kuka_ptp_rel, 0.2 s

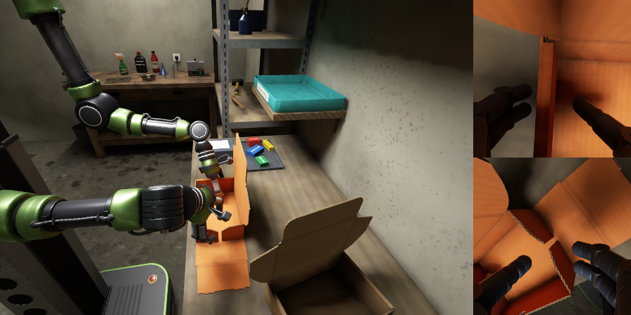R joints 5 -11 103 51 -62 107, 488 -153 109, 26 19 -95, -56 -77 -31, 44, tips 0 -31 146, 12 30 147, -12 30 147. L joints -10 4 80 36 -68 80, 534 94 31, 30 6 -95, -7 -99 -9, 45, tips 0 32 146, 12 -30 147, -12 -30 147. Torso joints 816. Base. Camera 470 -558 599, 16 82 -55, 98 -18 1

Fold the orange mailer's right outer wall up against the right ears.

R: PTP_REL {A1 1.45, A2 1.47, A3 -0.39, A4 -14.98, A5 -1.74, A6 15.22}
L: PTP_REL {A1 0.02, A2 0.09, A3 -0.07, A4 -0.01, A5 -0.05, A6 0.02}
L: GRIP(44.1)
